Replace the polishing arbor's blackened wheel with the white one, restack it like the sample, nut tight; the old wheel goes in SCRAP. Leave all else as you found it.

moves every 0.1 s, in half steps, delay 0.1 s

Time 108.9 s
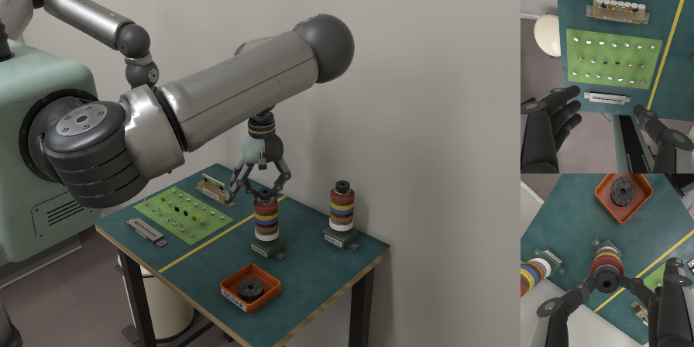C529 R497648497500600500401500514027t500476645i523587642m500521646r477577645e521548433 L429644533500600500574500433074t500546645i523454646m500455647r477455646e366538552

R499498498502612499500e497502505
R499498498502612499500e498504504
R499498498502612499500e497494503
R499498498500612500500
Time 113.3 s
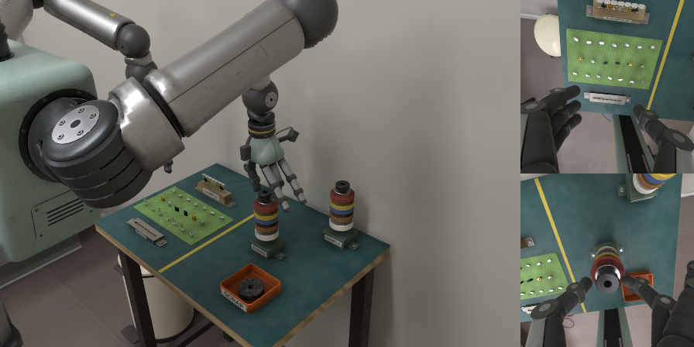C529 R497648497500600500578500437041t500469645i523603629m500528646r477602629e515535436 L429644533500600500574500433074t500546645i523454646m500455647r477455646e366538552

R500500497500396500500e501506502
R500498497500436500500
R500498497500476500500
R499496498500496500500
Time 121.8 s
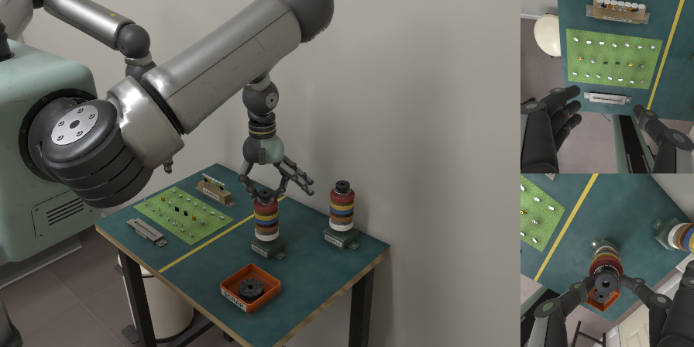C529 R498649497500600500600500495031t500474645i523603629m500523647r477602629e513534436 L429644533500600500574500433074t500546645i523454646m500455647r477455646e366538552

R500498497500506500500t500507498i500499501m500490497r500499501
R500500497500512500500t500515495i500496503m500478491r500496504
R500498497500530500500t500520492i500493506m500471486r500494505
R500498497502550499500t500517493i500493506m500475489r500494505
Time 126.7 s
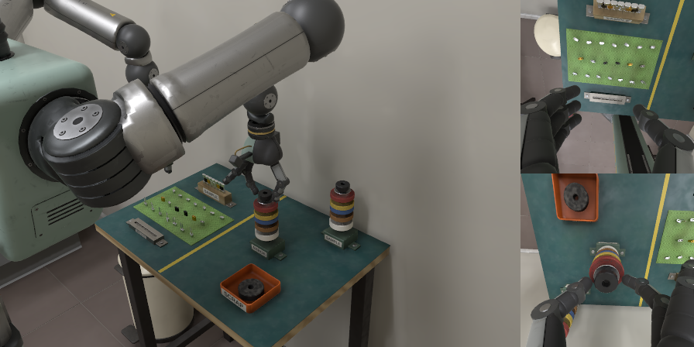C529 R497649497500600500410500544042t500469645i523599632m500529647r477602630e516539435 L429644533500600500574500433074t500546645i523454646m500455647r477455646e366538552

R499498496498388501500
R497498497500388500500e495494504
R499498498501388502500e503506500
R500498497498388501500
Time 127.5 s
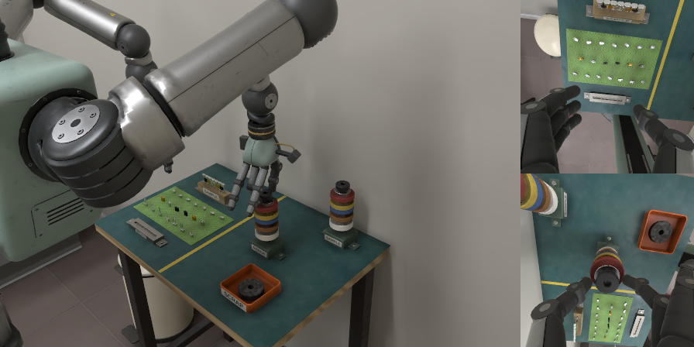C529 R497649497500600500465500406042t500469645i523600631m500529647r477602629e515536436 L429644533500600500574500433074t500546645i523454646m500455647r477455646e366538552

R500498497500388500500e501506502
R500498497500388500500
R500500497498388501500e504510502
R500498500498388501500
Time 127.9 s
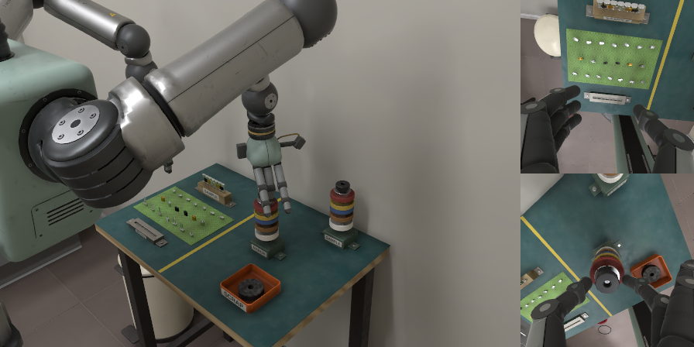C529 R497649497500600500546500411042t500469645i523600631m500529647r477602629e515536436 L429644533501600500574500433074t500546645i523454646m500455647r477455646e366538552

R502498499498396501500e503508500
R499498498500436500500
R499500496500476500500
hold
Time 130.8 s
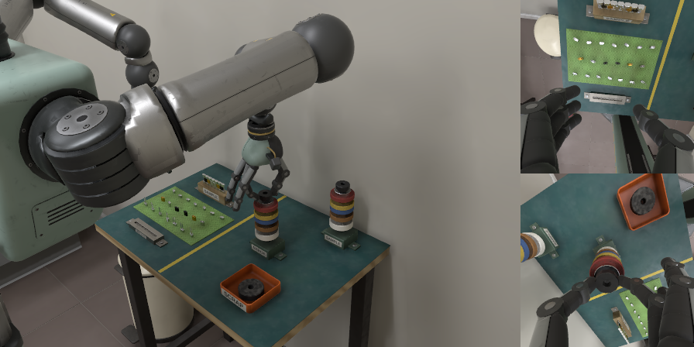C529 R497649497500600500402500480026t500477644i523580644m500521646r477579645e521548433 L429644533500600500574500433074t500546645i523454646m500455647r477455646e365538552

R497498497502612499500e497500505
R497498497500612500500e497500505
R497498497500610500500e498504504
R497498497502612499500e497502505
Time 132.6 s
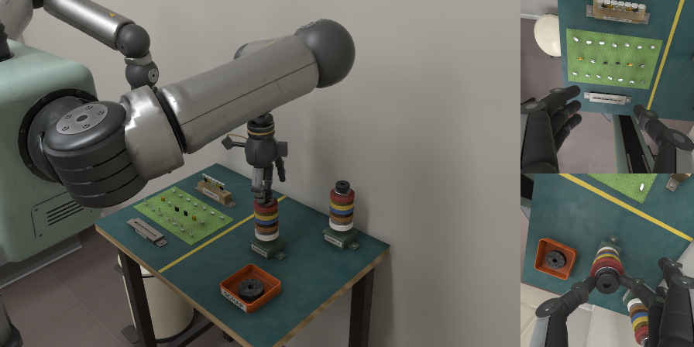C529 R497649497500600500529500596031t500475645i523577645m500524647r477578645e521550433 L429644533500600500574500433074t500546645i523454646m500455647r477455646e366538552

Rt500498499m500502499
Rt500493500i500508496m500507499r500508496
Rt500490500i500514492m500509499r500514492
Rt500493501i500514492m500506500r500516491
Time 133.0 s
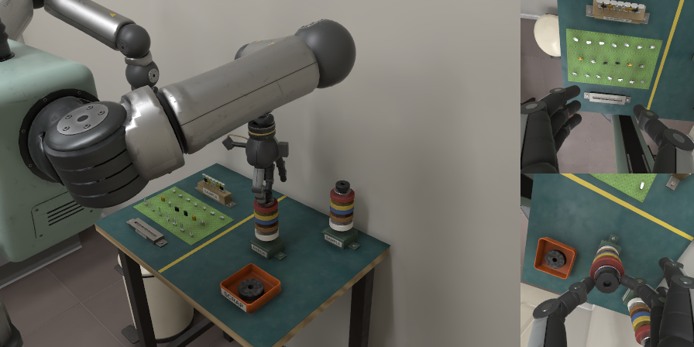C529 R497649497500600500529500596041t500470644i523583643m500529646r477584642e521550433 L429644533500600500574500433074t500546645i523454646m500455647r477455646e366538552

Rt500497500i500513492r500513491
Ri500510493r500512491
R499496498i500509494r500505495
R499484498i500507495m500499500e494480502
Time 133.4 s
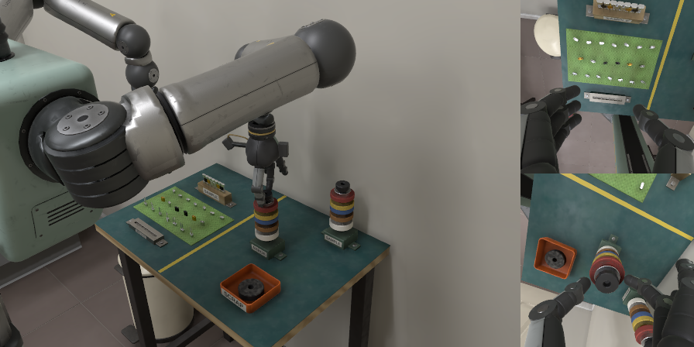C529 R497649497500600500529500596047t500467644i523597634m500532646r477597634e521550433 L429644533500600500574500433074t500546645i523454646m500455647r477455646e366538552

R499468496i500506496r500504497e490462501
R496446490500498500500r500503498e492454491
R493432482500494500500
R484440461500482500500i500501499r500504496e501456467
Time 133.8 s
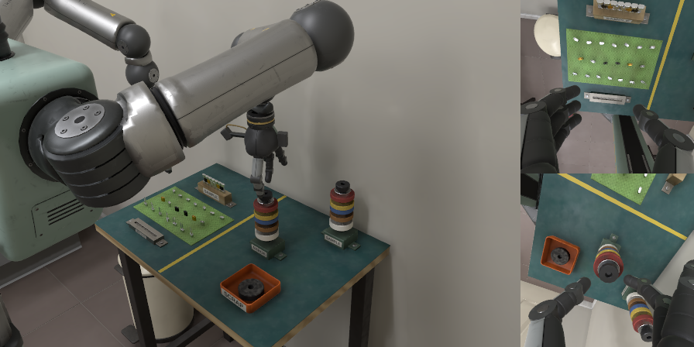C529 R497639495500600500527500596046t500467644i523601631m500531646r477599633e520541430 L429644533500600500574500433074t500546645i523454646m500455647r477455646e366538552

R477458438500472500500i500502498r500504496e500448457
R472476426500468500500e505460454
R471486424500466500500e510476454 L500498497500500500500
R471492427498466501500
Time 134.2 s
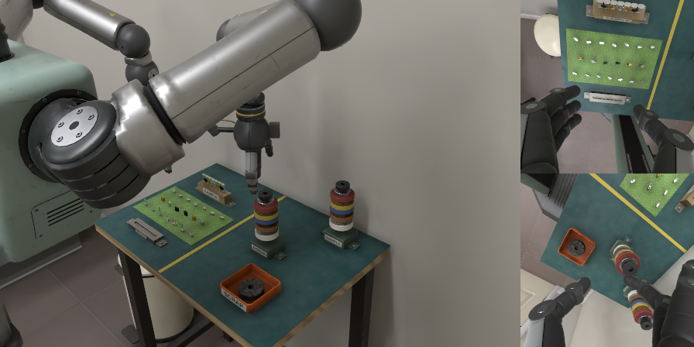C529 R491633481500600501504499600046t500467644i523601631m500531646r477602629e522532420 L429644533500600500574500433074t500546645i523454646m500455647r477455646e365538552

R473492433498470501500
R479494449498478501500
R487496466500486500500 L499498498
R492498485
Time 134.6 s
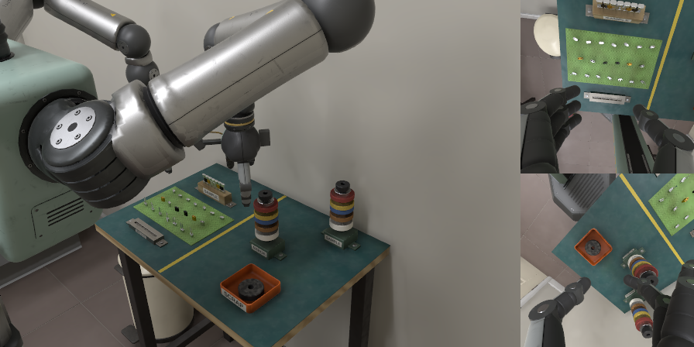C529 R486632470500600501486499599046t500467644i523601631m500531646r477603629e524531413 L429644532500600500574500433074t500546645i523454646m500455647r477455646e366538552

hold
hold
hold
hold
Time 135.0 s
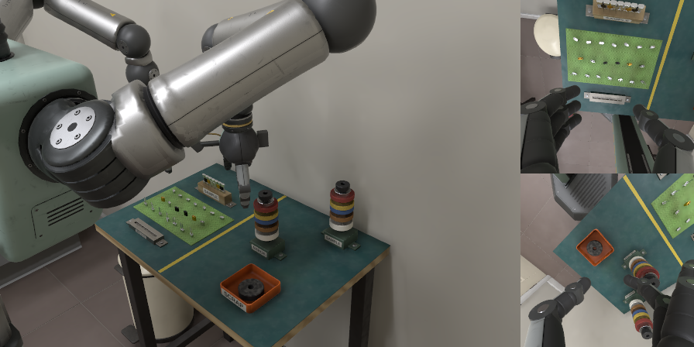C529 R486632470500600500486500599046t500467644i523601631m500531646r477603629e524531413 L429644533500600500574500433074t500546645i523454646m500455647r477455646e366538552

hold
hold
R500498497500498500500
hold
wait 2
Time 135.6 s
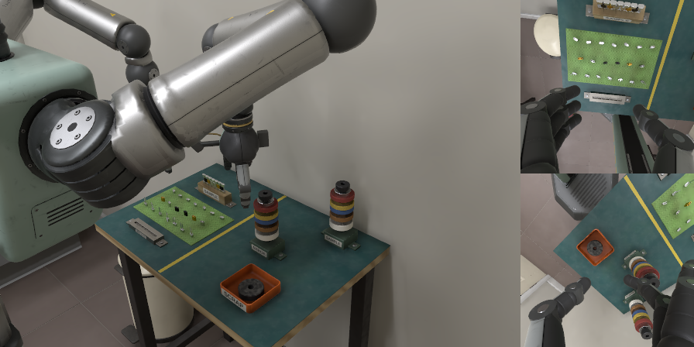C529 R486632470500600500485500599046t500467644i523601631m500531646r477603629e524531413 L429644533500600500574500433074t500546645i523454646m500455647r477455646e366538552

hold
hold
hold
hold
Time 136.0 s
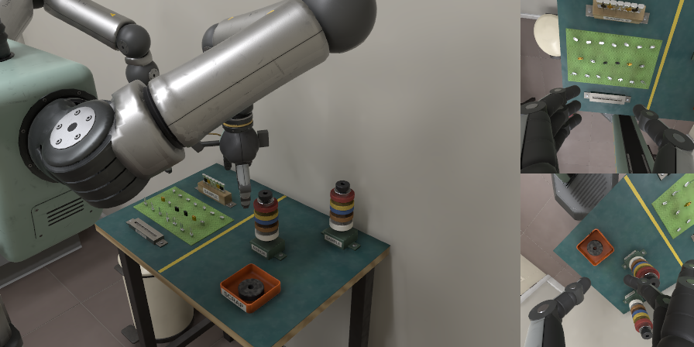C529 R486632470500600500485500599046t500467644i523601631m500531646r477603629e524531413 L429644533500600500574500433074t500546645i523454646m500455647r477455646e366538552

hold
hold
hold
hold
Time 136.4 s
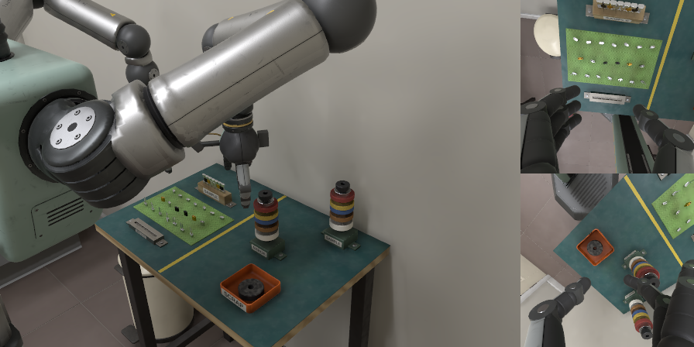C529 R486632470500600500485500599046t500467644i523601631m500531646r477603629e524531413 L429644533500600500574500433074t500546645i523454646m500455647r477455646e366538552

done
